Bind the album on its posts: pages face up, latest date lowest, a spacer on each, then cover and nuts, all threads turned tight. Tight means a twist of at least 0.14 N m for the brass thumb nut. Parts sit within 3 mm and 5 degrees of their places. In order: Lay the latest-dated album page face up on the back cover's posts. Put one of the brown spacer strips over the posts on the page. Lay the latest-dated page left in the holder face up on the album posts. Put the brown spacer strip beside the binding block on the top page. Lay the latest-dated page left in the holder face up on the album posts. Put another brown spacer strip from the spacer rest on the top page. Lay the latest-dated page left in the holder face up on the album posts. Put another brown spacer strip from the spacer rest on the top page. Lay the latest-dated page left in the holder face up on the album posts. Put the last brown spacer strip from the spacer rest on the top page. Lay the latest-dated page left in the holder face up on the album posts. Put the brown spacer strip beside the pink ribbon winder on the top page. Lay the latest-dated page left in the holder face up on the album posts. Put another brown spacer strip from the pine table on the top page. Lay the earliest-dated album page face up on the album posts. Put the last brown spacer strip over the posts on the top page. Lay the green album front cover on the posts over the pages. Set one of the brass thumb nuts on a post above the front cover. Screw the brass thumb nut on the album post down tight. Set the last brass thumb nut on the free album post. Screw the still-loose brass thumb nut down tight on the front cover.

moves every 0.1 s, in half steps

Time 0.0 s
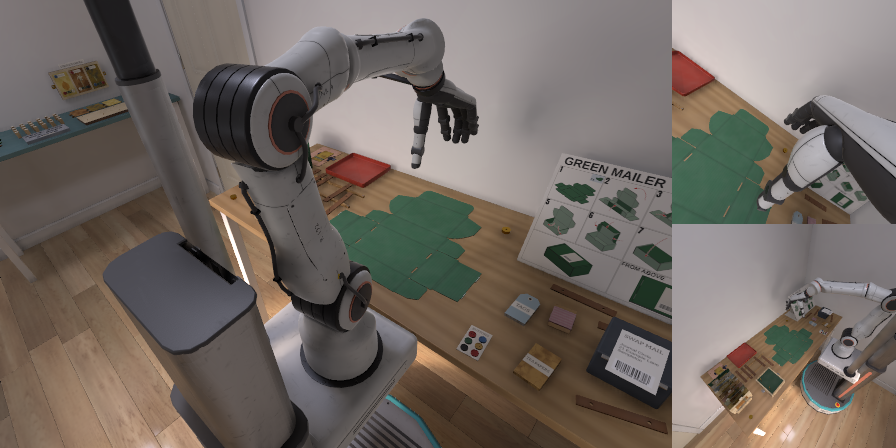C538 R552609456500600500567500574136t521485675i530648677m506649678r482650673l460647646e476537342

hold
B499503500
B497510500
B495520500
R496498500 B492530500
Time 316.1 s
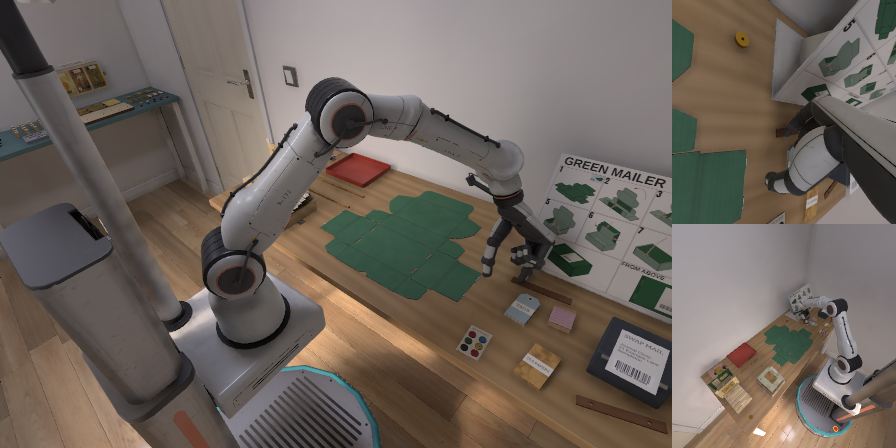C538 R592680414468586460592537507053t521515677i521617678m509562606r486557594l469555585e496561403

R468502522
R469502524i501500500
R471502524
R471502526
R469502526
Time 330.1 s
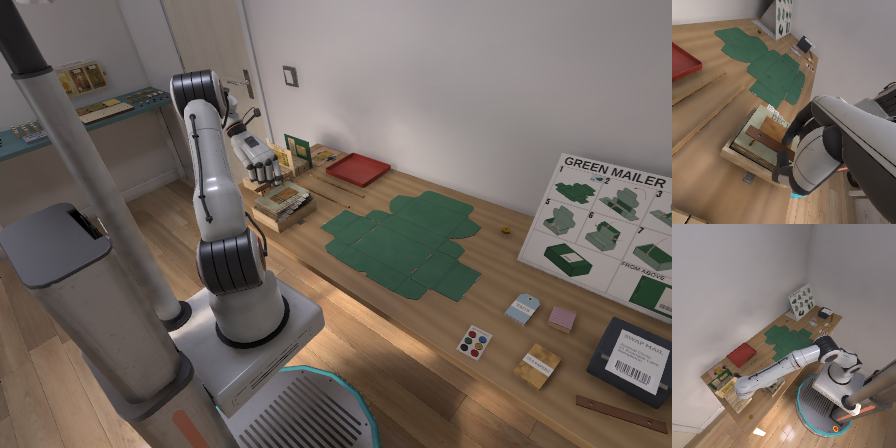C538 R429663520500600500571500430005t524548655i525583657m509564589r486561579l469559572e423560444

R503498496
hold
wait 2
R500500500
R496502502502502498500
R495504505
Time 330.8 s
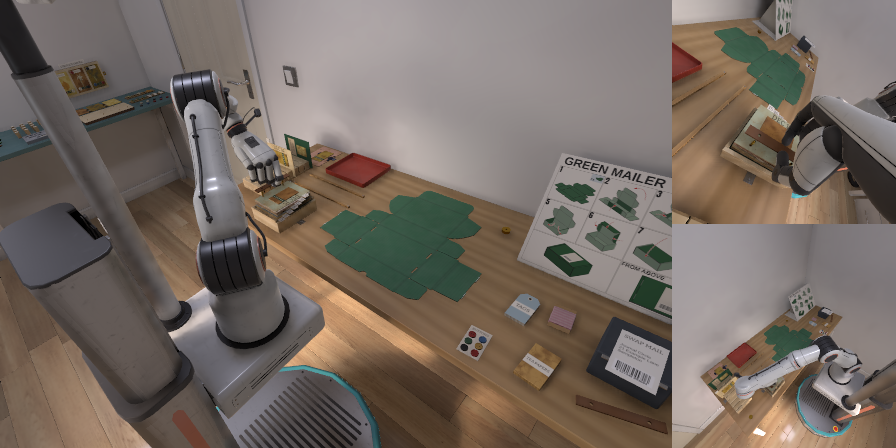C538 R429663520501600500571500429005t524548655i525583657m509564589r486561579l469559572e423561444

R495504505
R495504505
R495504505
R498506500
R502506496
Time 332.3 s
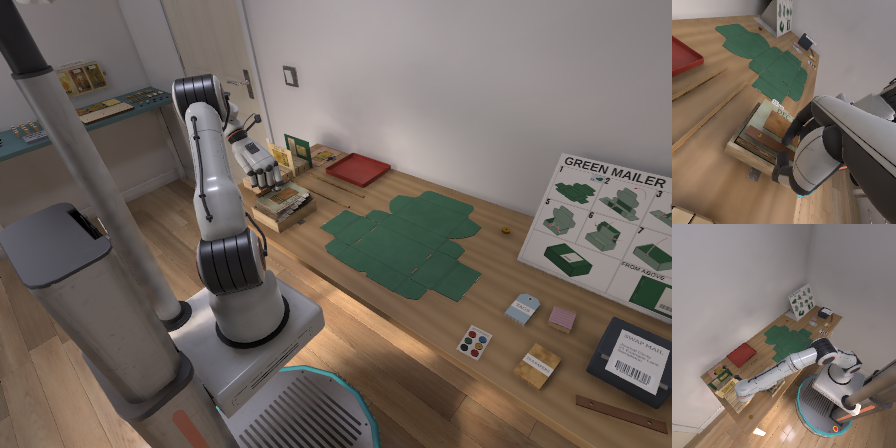C538 R428669521501600501571499429005t524548655i525583657m509564589r486561579l469559572e422563447

hold
R502502498502500498500
R502506496
R500508496502500498500
R500508496504500498500
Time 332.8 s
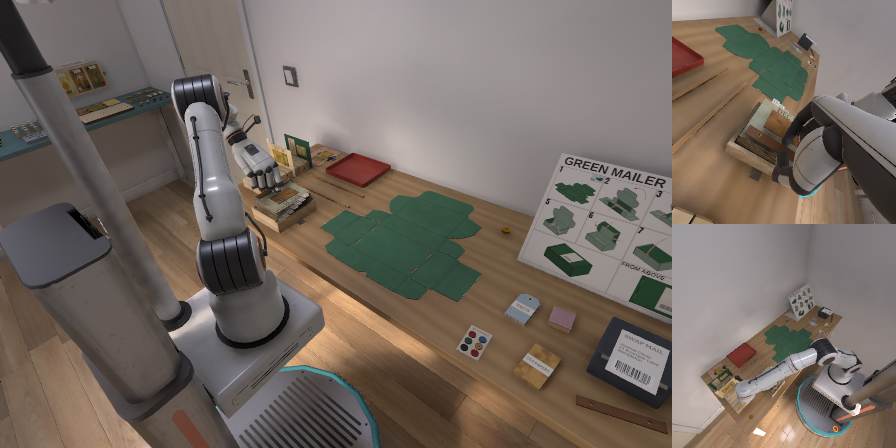C538 R428670521503600502571499429005t524548655i525583657m509564589r486561579l469559572e422563447

hold
Rt501510496i502491496
Rt500503499i500497499
Rt500499500i500501500
Rt500498500i500502500
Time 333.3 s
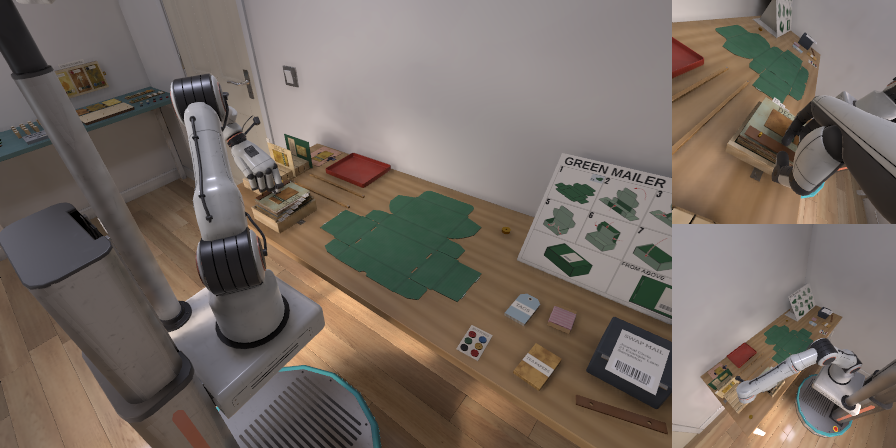C538 R428671521503600503571500429005t524547655i525583657m509564589r486561579l469559572e421563446

R502498498t500497500i500503500
Rt500497500i499504500m500500501r500500501l500500501
Rt500494500i499507500m500499507r500499502l500499502
Rt500497500i499506499m500499508r500497508l501497507
Rm500500508r500498505l501498505
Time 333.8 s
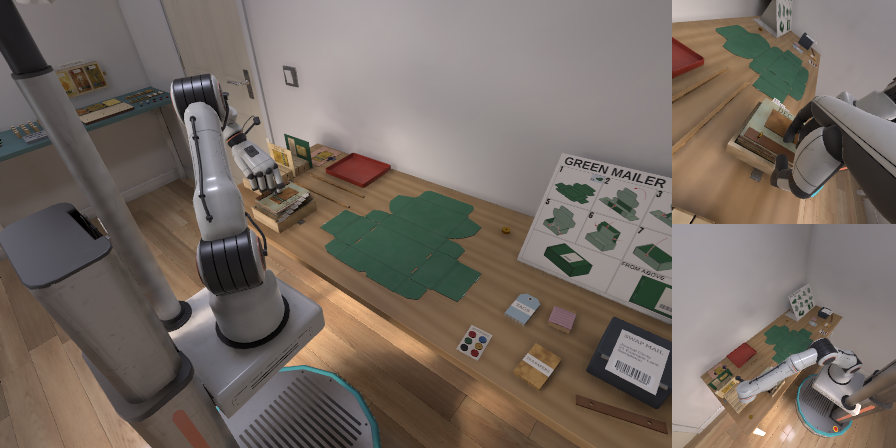C538 R428670521503600503571500429014t524542655i524591657m509563596r486559585l469557577e421563446

Rm500500508r500496506l501498507
Rm500499507r500499507l501499506
R500492498m500498506
R500484498m500500502r500501504
R502468498t501500500m500500502r500500502l500500501
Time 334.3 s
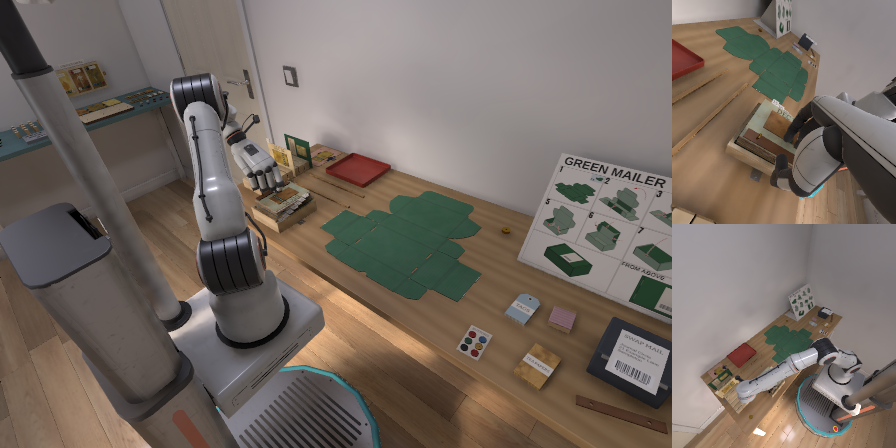C538 R428668521503600503571500429014t524542655i524592657m509562604r486557593l470556584e422562446

R502456498
R500454498
R500466498
R500482498l501500500
hold
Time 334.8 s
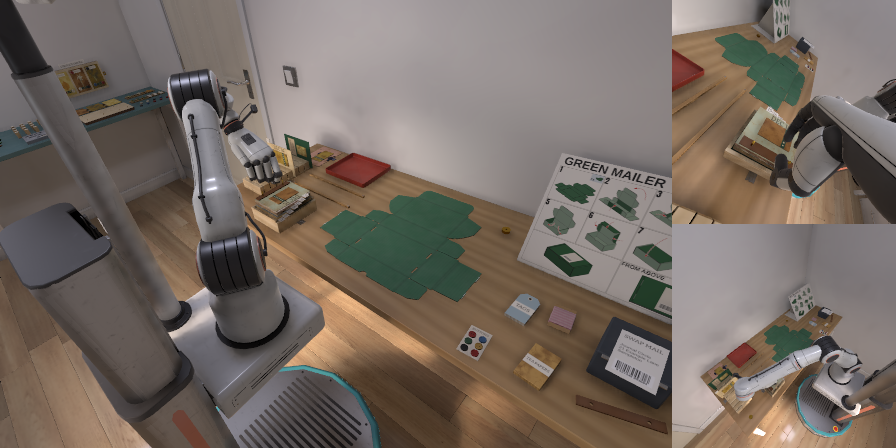C538 R428660521503600503571500429014t525542655i524592657m509562605r486557594l470556584e422560443

hold
hold
B500504500
B500514500
B500524500
B501526500
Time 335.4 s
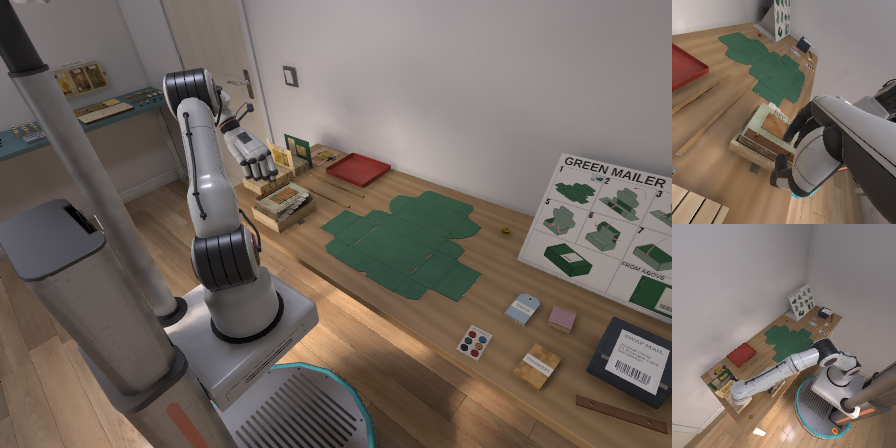C538 R423660526503600503571500429014t525542655i524592657m509562605r486557594l470556584e418560447

B501515500
hold
hold
hold
hold
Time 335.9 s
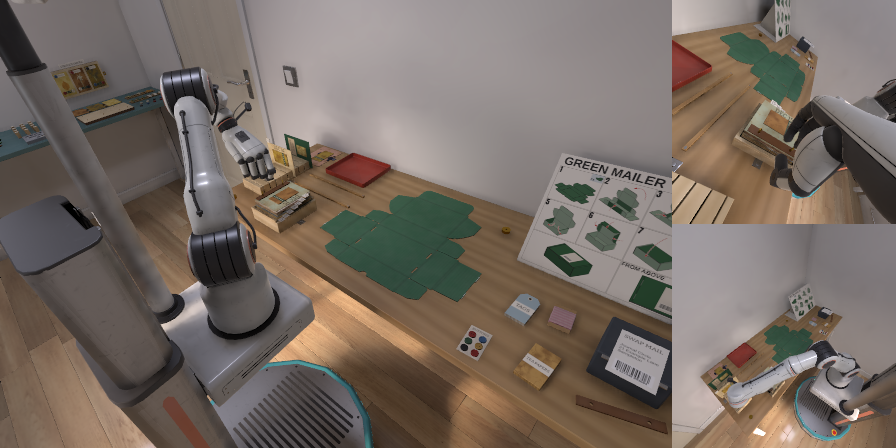C538 R422660527503600503571500429014t525542655i524592657m509562605r486557594l470556584e416560450

hold
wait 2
Ri500501501
Rt500493508i498510511
Rt499474520i496530521
Rt498456521i496541519
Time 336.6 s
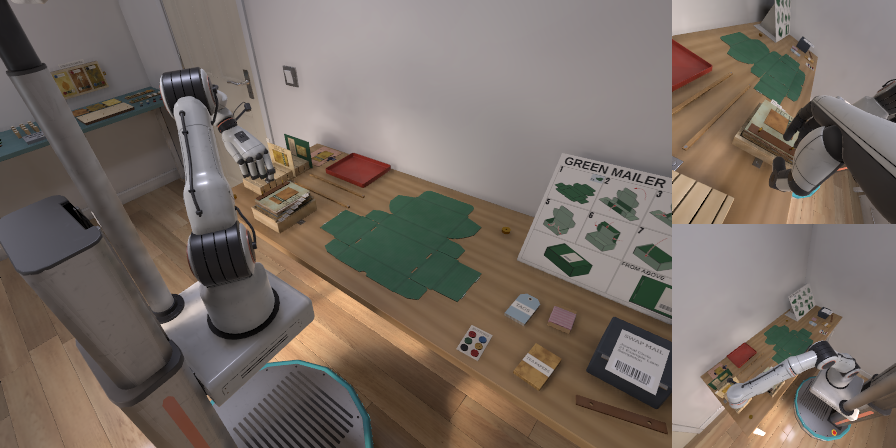C538 R422660527503600503571500429030t524533665i522606670m509562606r486557594l470556584e416560450

Rt498453511i500541507
Rt498469501
Ri502511497
Rt499495499i500504499
hold
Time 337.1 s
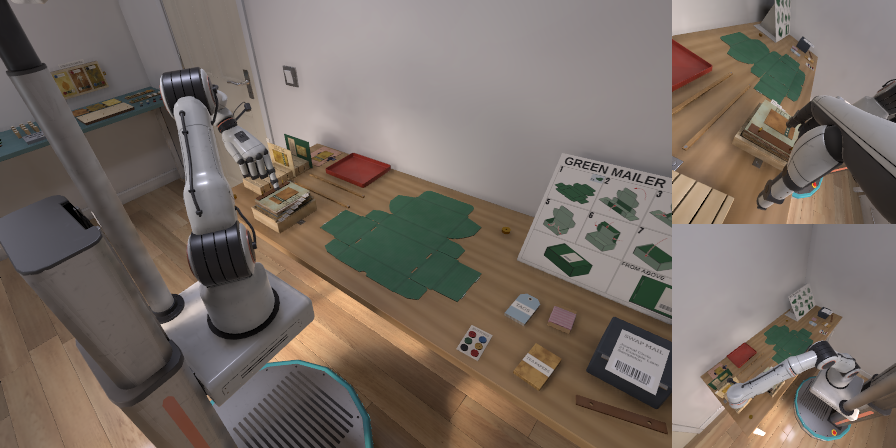C538 R422660527503600503571500429097t522485675i522644678m509562606r486557594l470556584e416560450

R500496500500498500500t500505501i500496500
R502492504500494500500t500511502i500490501
R503484510500486500500t500515501i500489500
R504476520500476500500i500493499
R505472528500470500500i500492499
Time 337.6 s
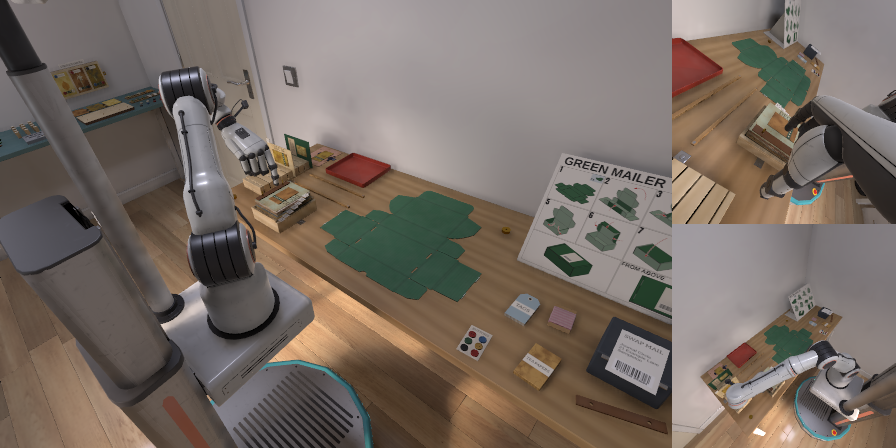C538 R422657530503600503578499437076t522500678i522632678m509562606r486557594l470556584e415559449

R506472535500466500500t500504499i500489500
R509476539500464500500t500509500i500488500
R509478541500464500500t500513500i500488500
R509480543500464498500t500511500i500488500
R507484543500464500500t500511500i500488500
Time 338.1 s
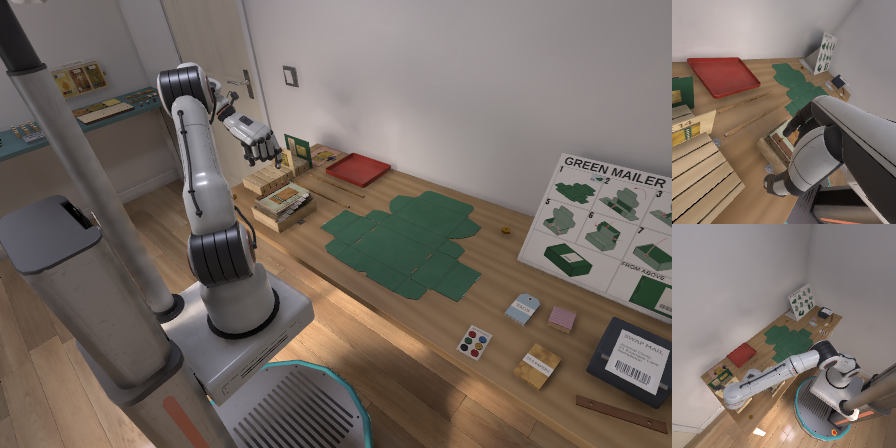C538 R424651541502600502594499466055t522513677i522615678m509562606r486557594l470556584e415559449

R507488543500464500500t500510500i500488500
R510486545502464500500t500510500i500488500
R510488547502464500500t500510500i500488500
R510490545502464500500t500510500i500488500
R510492545502464500500t500510500i500487500
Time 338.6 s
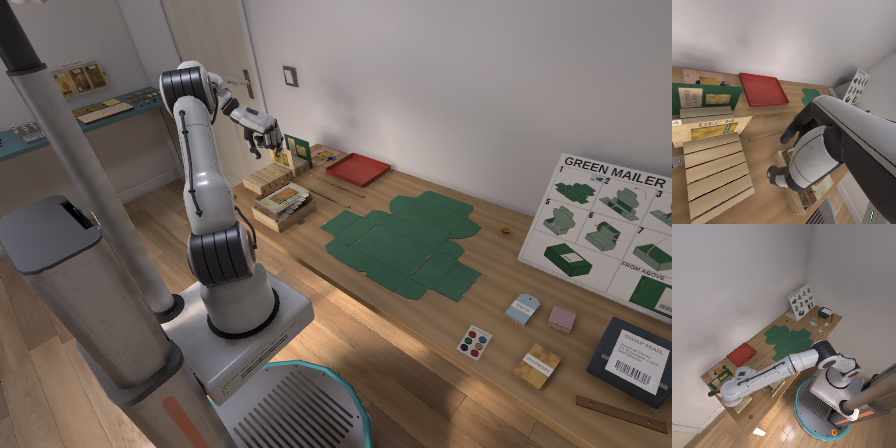C538 R426648554501600501600499500030t522528677i522596678m509562606r486557594l470556584e416559449

R510490545502462500500t500511500i501487500
R508490545502462500500t500511500i500494500
R508492545502464502500t500511500i501494500
R510494547502464502500t500511500i500497500
R510496547502464500500t500501499i500497499
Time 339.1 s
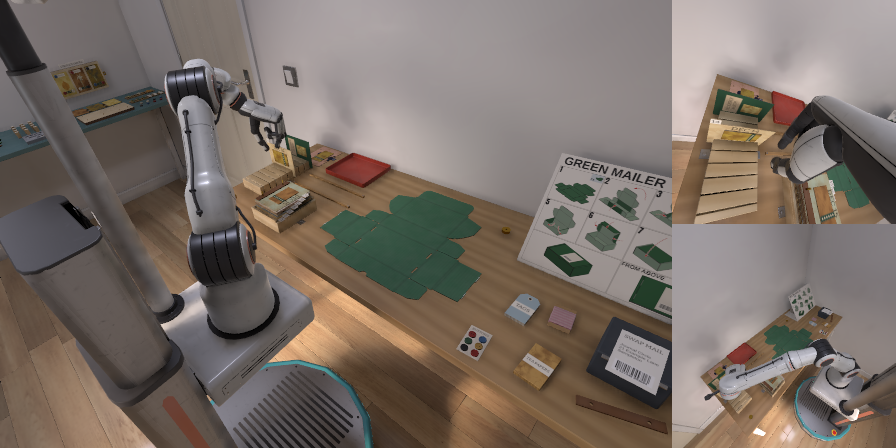C538 R429647567501600500594499535007t522545677i523583679m509562606r486557594l470556584e419560450

R508494547502464500500t500506498i501492497m500500498r500500499l500500499
R510494545502464502500t500504500i500499500m499500500r500500501l500500501
R510496545502464502500t500503501i500502501
R509496543502466502500t499502501m500500501r500500501l500500501
R507498537502472502500t500503499i500497499r500500499l500500499
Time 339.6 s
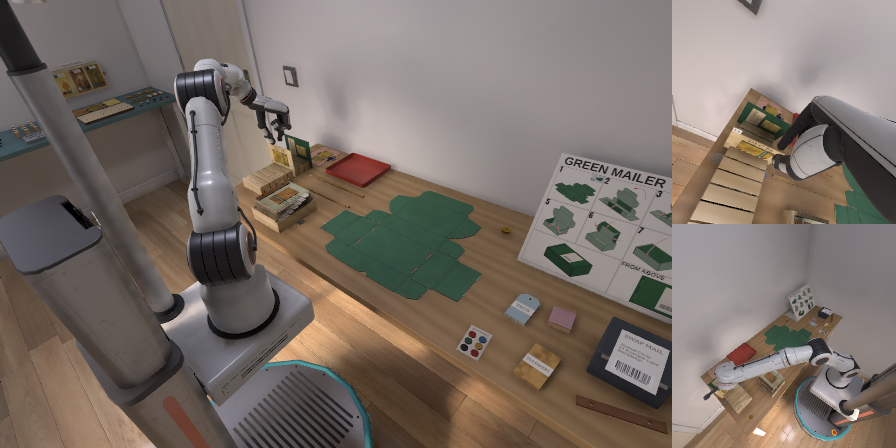C538 R431646580501600499577500564001t522549677i523581678m508562606r486557594l470556585e422562453

R505496528502480502500t500502500i500501500r500500499l500500499
R504498516502486502500
Rl501500500
hold
hold
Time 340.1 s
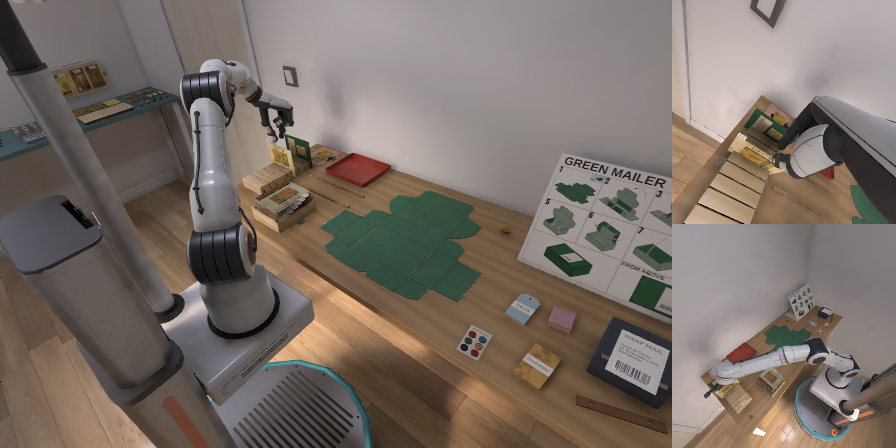C538 R432646585500600500569500572000t521551677i523581678m509562606r486557593l470556584e424564455

hold
hold
R500506496
R500518496
R500530496
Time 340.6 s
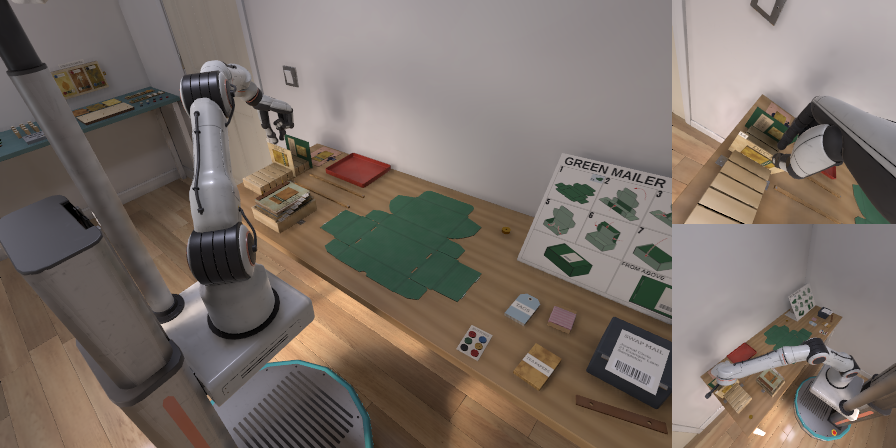C538 R432649585500600500569500572000t521551677i523581678m509562606r486557593l470556584e423564455

R499536494
R499536494
R500530496
R500524498
R500516498
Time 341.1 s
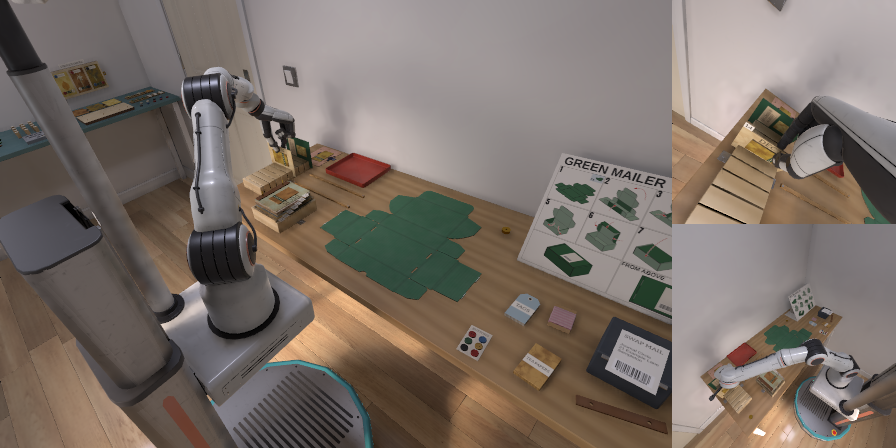C538 R432658584500600500569500572000t521551677i523581678m509562606r486557593l470556584e423565456

R502506498
hold
hold
Rt500504500i500498500
Rt500506500i500496500
Ri500496500
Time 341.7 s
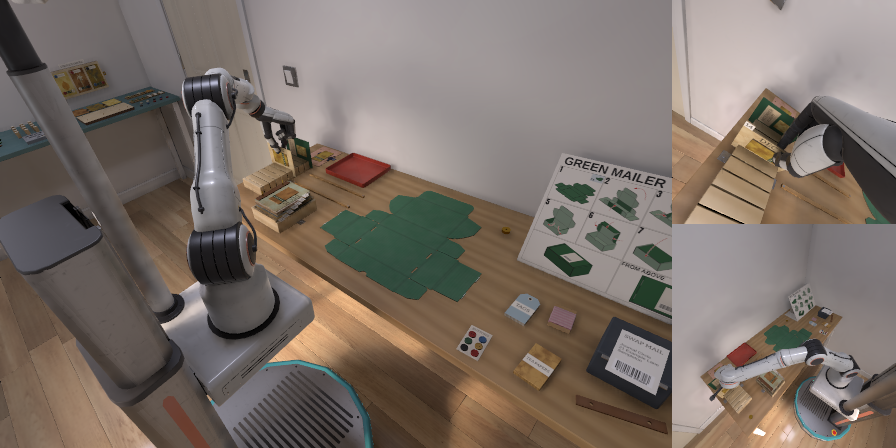C538 R432659584500600500569500572000t522554677i523580678m509562606r486557593l470556584e423566456

Rt500505500i501495500
R500496496t500503499i500497499
R500490496t501512495i502487495m500500497r500501498l500500498
R500478496t502523490i504476489m500499495r500500496l500500496
R500450496t503529487i506470486r500500496l501500496
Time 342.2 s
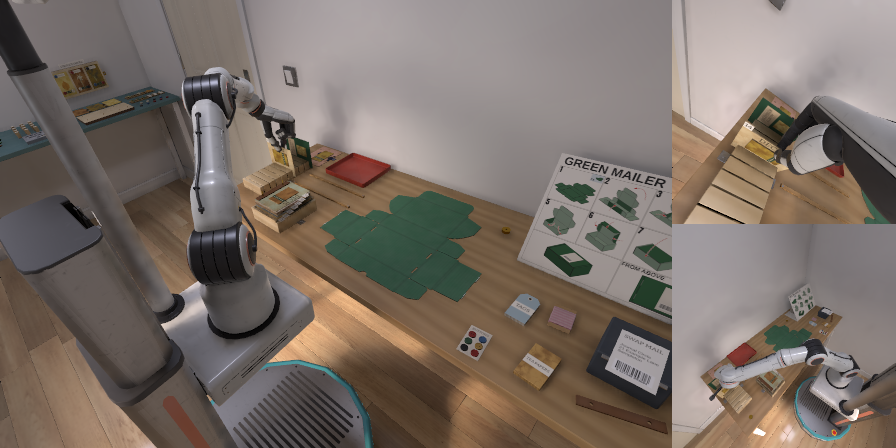C538 R432657584500600500569500572000t522559676i523577678m509562603r486557591l470556582e423565456

R500424496m500500495r500500496l501501496
R500422496m500500495r500500496l501501496
R500438498r500501496
R500466498m500500496r499501496l500501497
Rm500500496r499501496l500501497
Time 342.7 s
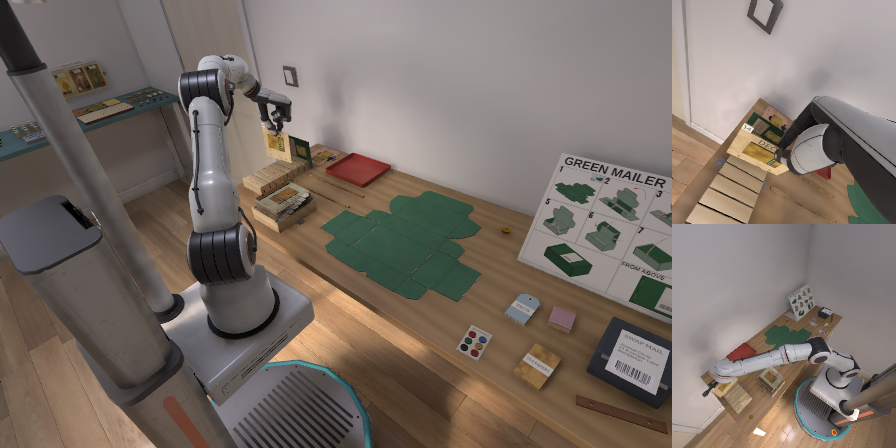C538 R432641584500600500569500572000t522560675i523576678m509562596r486558585l470557577e424562453

hold
Ri506471486m500500496r500501497l500501497
R502496496
R503488492500504502500m500501497r500502498l500501498
R506480483499508508500
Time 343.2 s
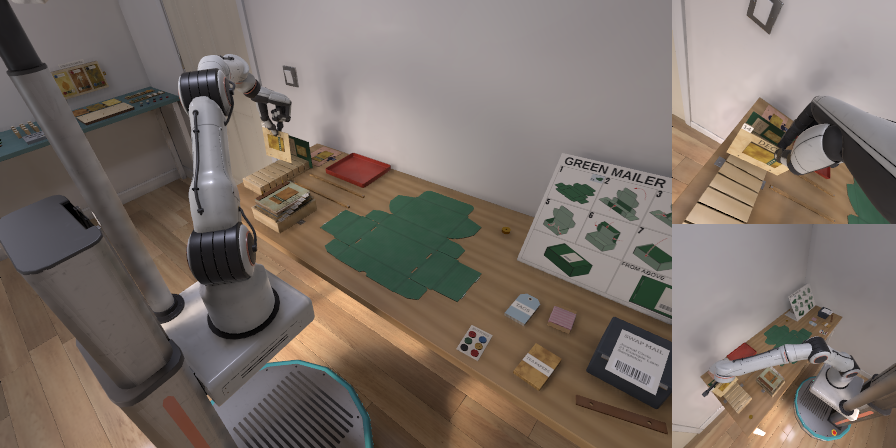C538 R432641584499600500570501571000t522560675i523576678m509562591r486559581l469559573e424562453

R511466471500514514500m500502498r499502499
R515458460498520520500
R518456449499524524500
R521460443497524527500
R522464435497524527500
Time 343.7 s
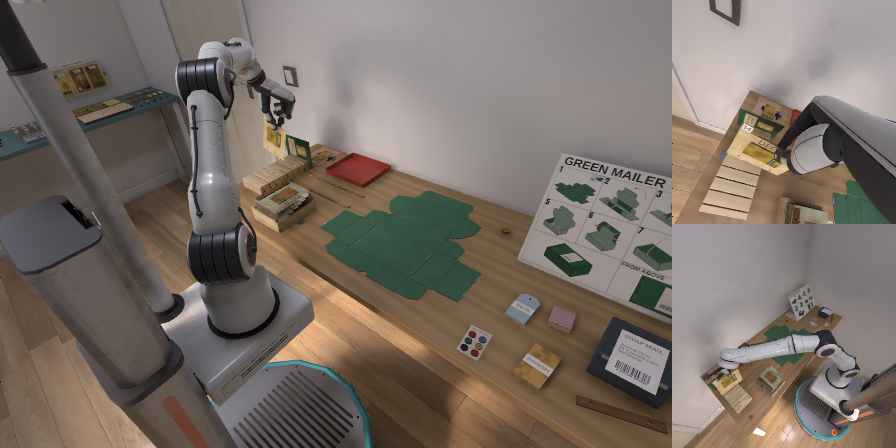C538 R435631573480598502581515557000t522560675i523576678m509564589r485560580l469559572e428554445

R522470433497524527500
R522478431497526527500
R524482429497526527500
R523488427497524527500
R523492425497524527500
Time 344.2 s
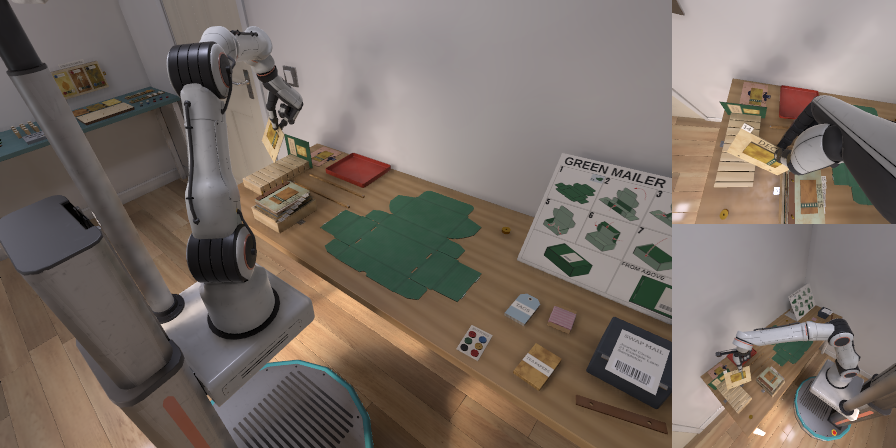C538 R440625556458590508585537537000t522560675i523576678m509564589r485560580l469559572e433544429

R523498425495526527500
R521500425495524525500
R521504425497524525500
R521508425497524527500
R523514427497524527500
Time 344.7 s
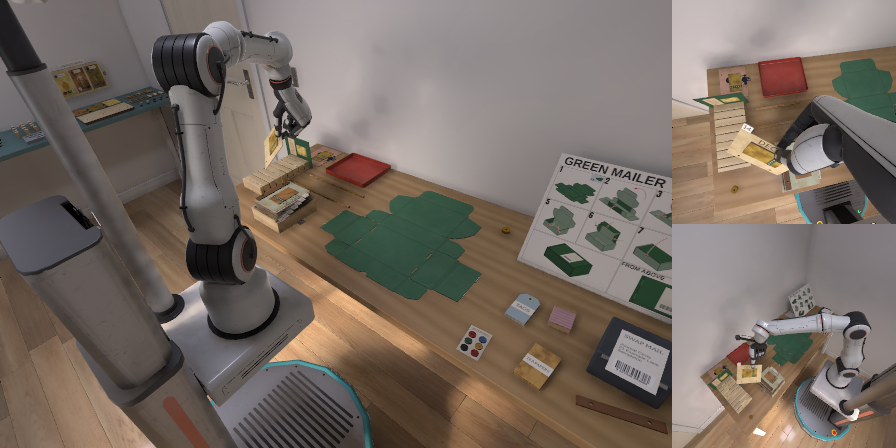C538 R445625537440578520580558516000t522560675i523576678m509564589r485560580l469559572e435538413

R523516427495524527500
R519520427495524525500
R519524427497524525500
R519528427497524527500
R518532431497524527500
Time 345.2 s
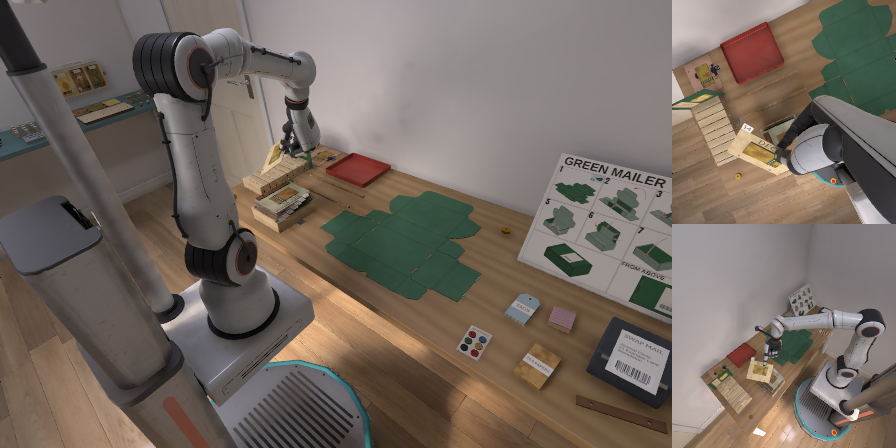C538 R450630518429561534565576497000t522560675i523576678m509564589r485560580l469559572e434536400

R516538436497524525500
R517540438497524525500
R515546440497524525500
R513550444497524525500
R510554448497524525500
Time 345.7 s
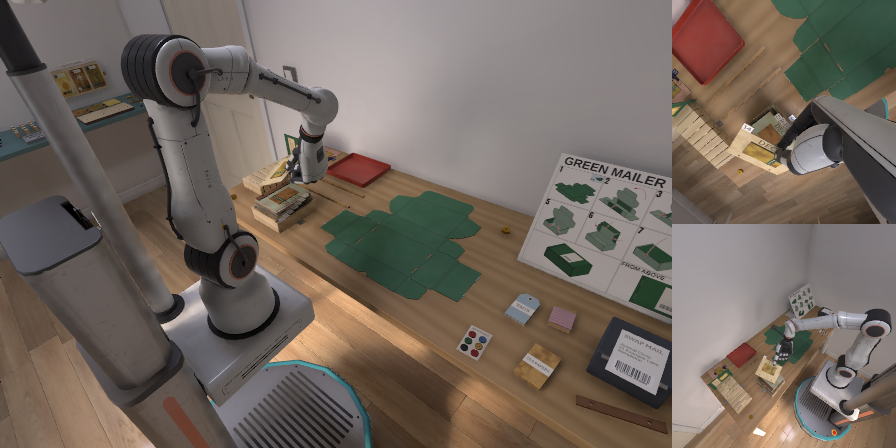C538 R454641503426544551542589483000t522560675i523576678m509564589r485560580l469559572e433535394

R509558455497524525500
R507560461497524525500
R506556467499522522500
R505542477498516516500
R502528486499510510500
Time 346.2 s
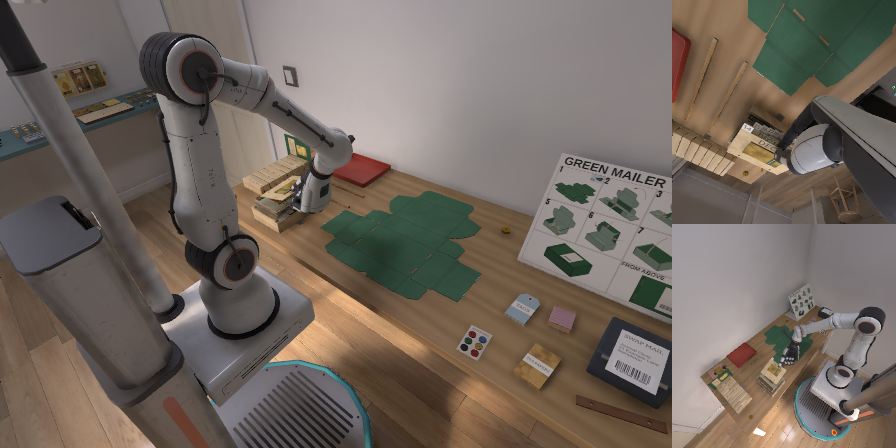C538 R456655494430529565517596476000t522560675i523576678m509564589r485560580l469559572e438536399

R501512492
R500502496498502500500
hold
hold
R493496505
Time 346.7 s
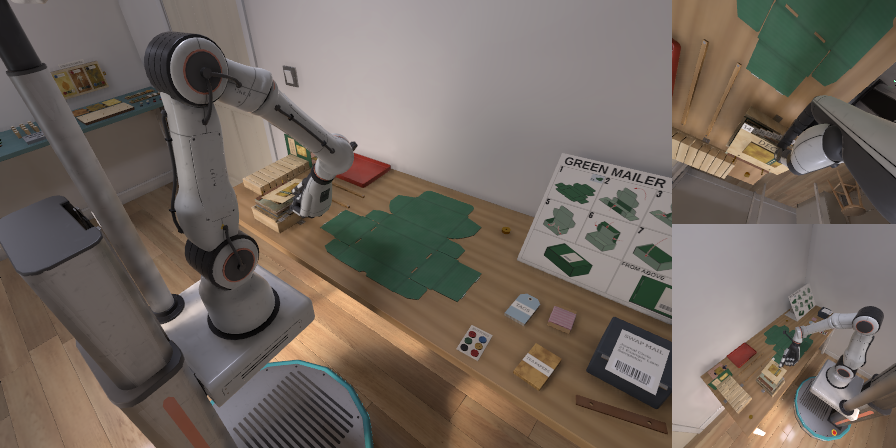C538 R456657494431528567515596475000t522560675i523576678m509564589r485560580l469559572e439536399

R486494514502498500500
R477492523
R471492526
R473496523
R478500519
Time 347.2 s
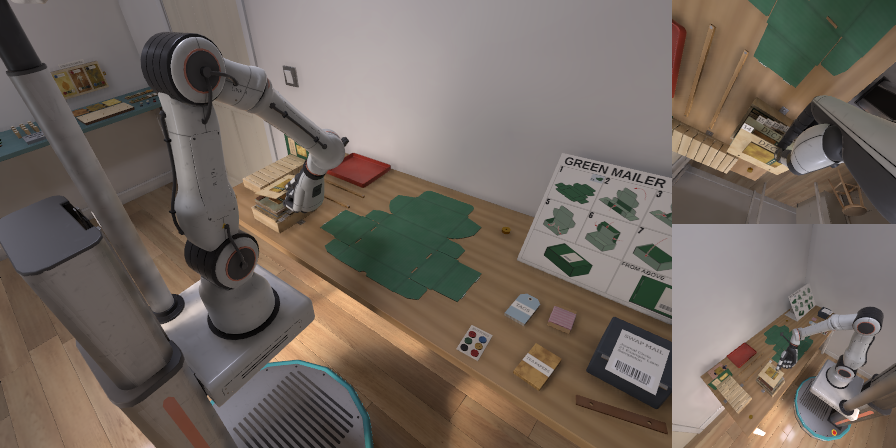C538 R450656500431528566515596475000t522560675i523576678m509564589r485560580l469559572e438536400

R487504512
R493508505
R496510502
R496510502
R496510502
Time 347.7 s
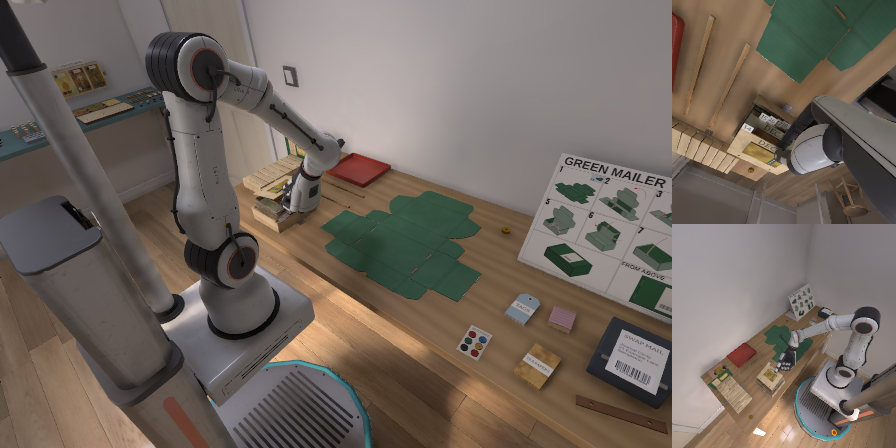C538 R447658502431528566515596476000t522560675i523576678m509564589r485560580l469559572e439536402

R496510500
R498508500
R500506498
R500504498
Rt504526489i506470486r500501499
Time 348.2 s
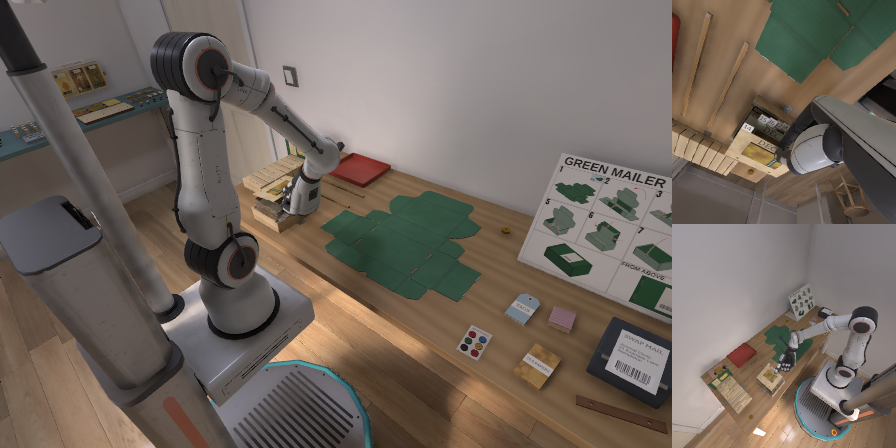C538 R447660502431528567515596476000t522560675i523576678m509564589r485560580l469559572e440537404

hold
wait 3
R498500500
hold
hold
hold
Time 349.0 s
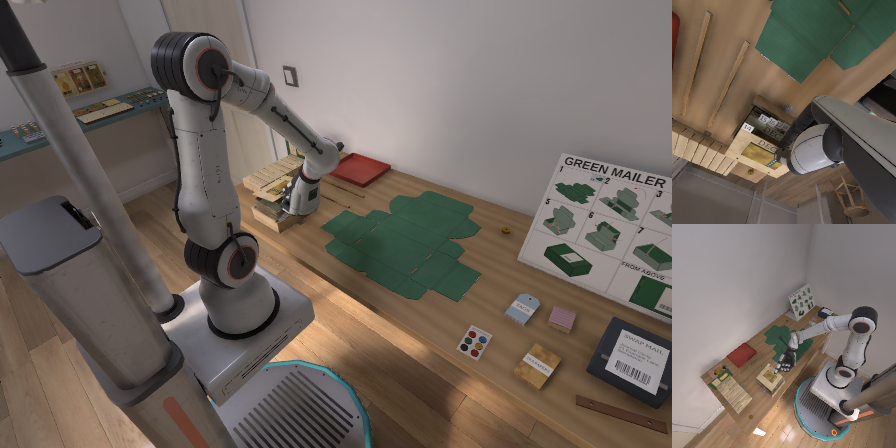C538 R447660502431528567515596476000t522560675i523576678m509564589r486561579l469559572e440537404

R500496498498502498500
R500496498496502497500
hold
R500500498
R502502496
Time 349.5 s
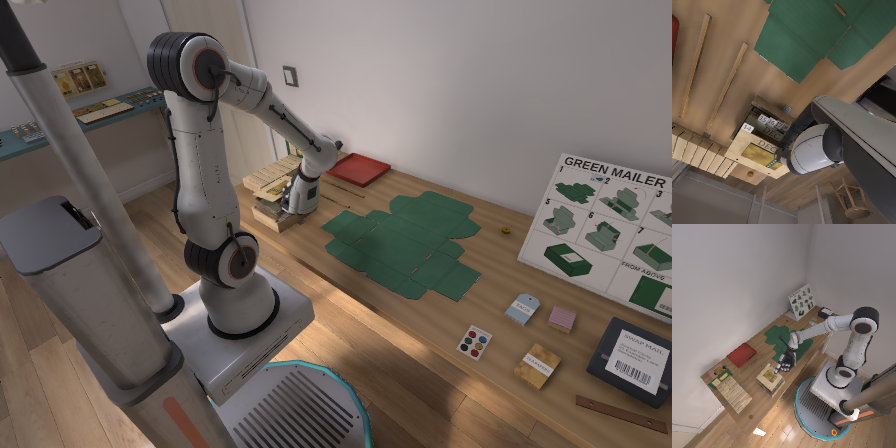C538 R447660502432530567516595474000t522560675i523576678m509564589r486561579l469559572e439536403

R503502496
R504502498
R502502500
R500502502
hold
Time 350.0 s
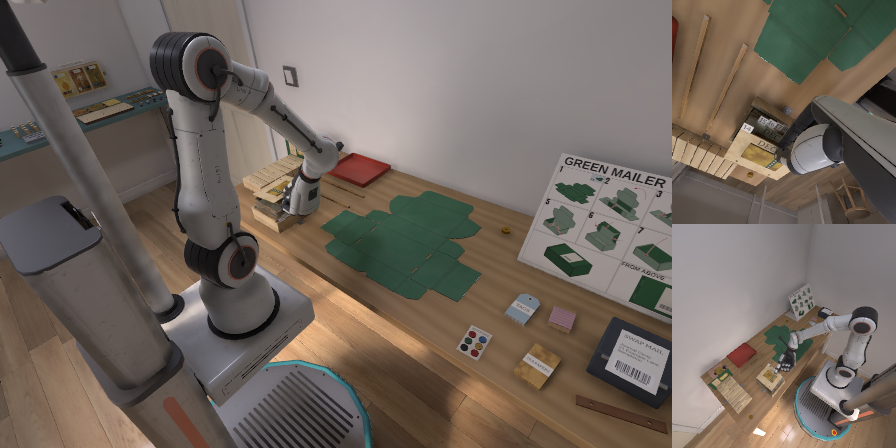C538 R447661502432530567516595474000t522560675i523576678m509564589r486561579l469559572e440537403

R498502500
hold
R498502498
hold
R500500498
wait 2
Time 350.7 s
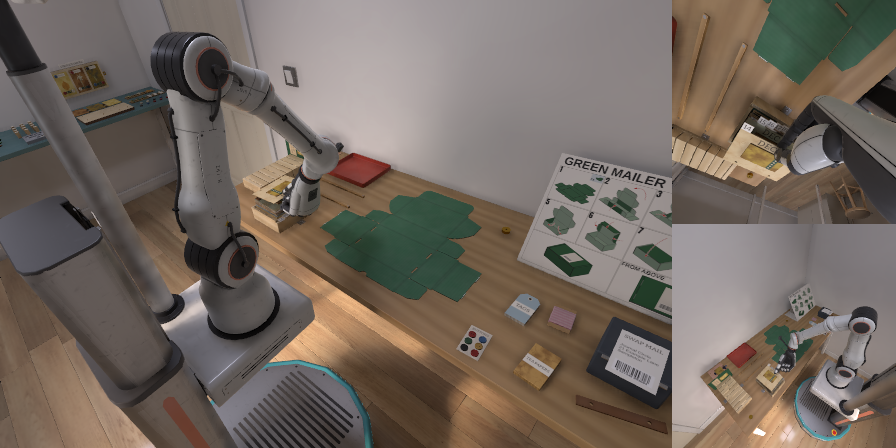C538 R447662502432530567516595474000t522560675i523576678m509564589r486561579l469559572e440537404

R498490500493502495500
R496484500489502489500
R496488500491502491500
R498496498
R500500496
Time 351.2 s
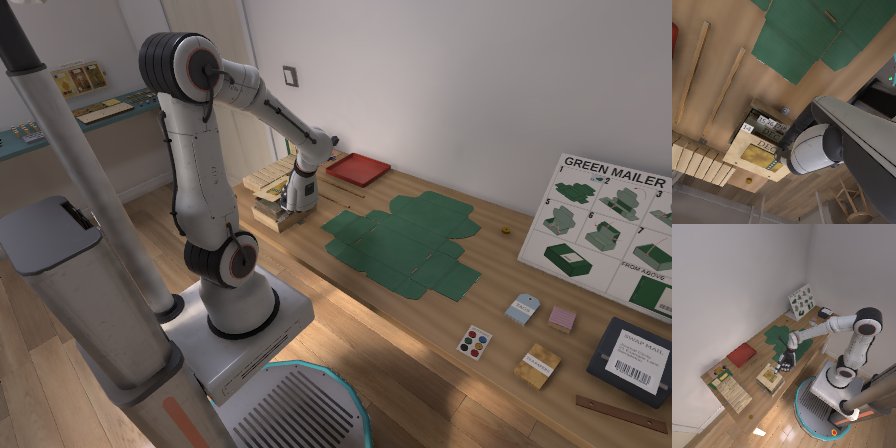C538 R446660502435537566521592468000t522560675i523576678m509564589r486561579l469559572e437536401

R502502496
hold
R504502498
hold
R502500500
